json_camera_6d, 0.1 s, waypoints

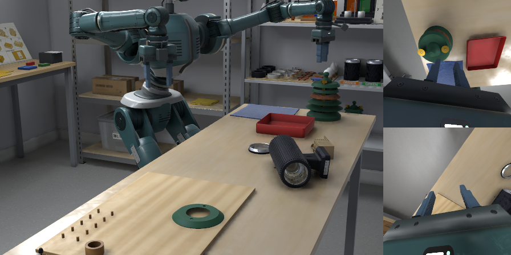R -106 -143 1672, 1 96 26, 90 -12 41, 60. L 535 -281 2141, 0 97 26, -70 19 -69, 32. Base. Camera 1311, -1 -96 -27
{"right": {"position": [-0.106, -0.143, 1.672], "rotation": [-0.429, -0.234, 0.873, 0.903, -0.120, 0.412], "gripper": 0.060}, "left": {"position": [0.535, -0.281, 2.141], "rotation": [0.718, 0.179, -0.673, -0.696, 0.188, -0.693], "gripper": 0.032}, "base": [0.000, 0.000, 0.000]}

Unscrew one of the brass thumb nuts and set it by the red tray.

{"right": {"position": [-0.105, -0.144, 1.672], "rotation": [-0.429, -0.234, 0.873, 0.903, -0.120, 0.412], "gripper": 0.060}, "left": {"position": [0.549, -0.227, 2.153], "rotation": [0.645, 0.196, -0.739, -0.764, 0.169, -0.622], "gripper": 0.033}, "base": [0.000, 0.001, -0.001]}
